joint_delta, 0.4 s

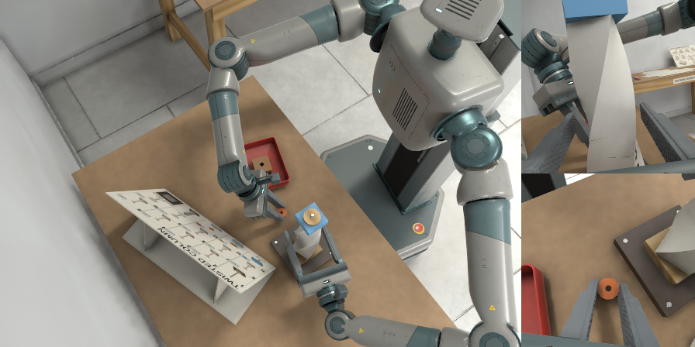R joints 82 11 -94 86 -69 78 -80, 502 88 31, -42 22 -88, 47 88 0, 29. L joints 63 68 -90 104 -2 58 -116, 481 194 135, -8 -100 1, -100 8 0, 90. Torso joints 603. Base. Camera 749 525 1369, -17 -39 -91, -92 40 0

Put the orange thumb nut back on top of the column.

R573592522644516428758492 L603536502484496592605500 B500500500
